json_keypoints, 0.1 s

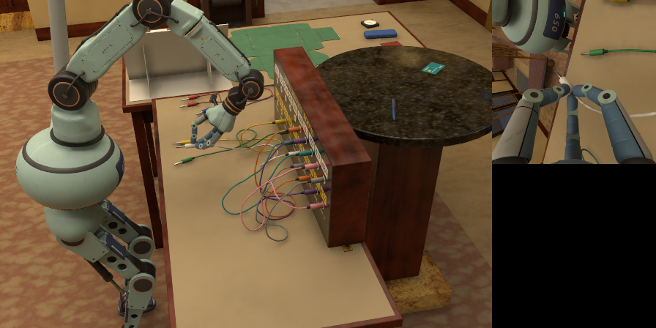R 322 -145 113, -67 7 -74, 71 -25 -66, 6, tips 0 -16 147, 8 1 145, -9 2 145. Base. Camera 234 -1628 1085, 12 80 -58, 98 -18 -4
{"arm": {"points": [402.2, -153.5, 201.6, 313.0, -142.0, 121.1, 331.3, -148.5, 104.1], "thumb": [0.0, -15.8, 146.7], "index": [8.3, 1.2, 144.7], "middle": [-8.5, 1.5, 144.7]}, "base": [0.0, 0.0, 0.000]}

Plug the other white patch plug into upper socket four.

{"arm": {"points": [411.7, -177.1, 219.9, 329.5, -142.4, 139.1, 340.5, -152.6, 125.9], "thumb": [0.0, -14.7, 145.9], "index": [-5.8, -1.0, 137.5], "middle": [5.6, -0.7, 137.5]}, "base": [0.1, 0.0, 0.000]}
